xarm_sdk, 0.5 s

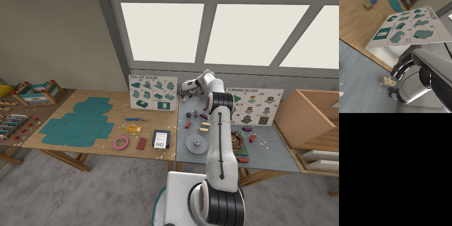R 857 76 79, 24 -5 -97, 16 99 -1, 35, tips 21 38 176, 33 94 177, 9 95 178, -14 57 94, -30 56 84. Base. Camera 21 164 799, 65 6 -76, 9 -100 0
arm.set_servo_cartesian([857.1, 75.7, 79.0, -179.7, 14.3, 170.7])
arm.set_gripper_position(219)
arm.move_thumb(20.7, 38.2, 176.1)
arm.move_index(33.3, 94.4, 177.5)
arm.move_middle(8.6, 95.1, 177.6)
arm.move_ring(-13.9, 57.3, 93.9)
arm.move_little(-30.1, 55.5, 84.5)
base.move(0.0, 0.0, 0.0)

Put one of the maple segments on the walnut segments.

arm.set_servo_cartesian([880.0, 88.9, 69.6, -179.6, 15.8, 172.2])
arm.set_gripper_position(218)
arm.move_thumb(20.9, 38.9, 176.1)
arm.move_index(33.3, 93.9, 177.5)
arm.move_middle(8.6, 94.6, 177.6)
arm.move_ring(-14.0, 57.3, 93.4)
arm.move_little(-29.7, 55.6, 84.3)
